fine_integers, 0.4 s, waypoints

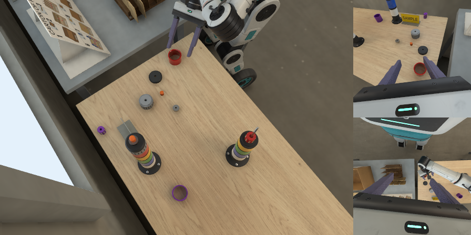R 300 53 482, 0 0 -100, 0 100 0, 128. L 397 232 108, 56 44 -70, 62 -79 0, 78. Base. Camera 632 824 1132, -10 -31 -94, -91 41 -4
30031,5264,48237,-3,31414,-12,12800,39716,23151,10790,-25393,-8763,-10604,7762,0,0,0

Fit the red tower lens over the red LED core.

30021,5264,48163,0,31418,4,12800,40252,20035,7281,-25827,-8190,-10710,7762,5,1,1
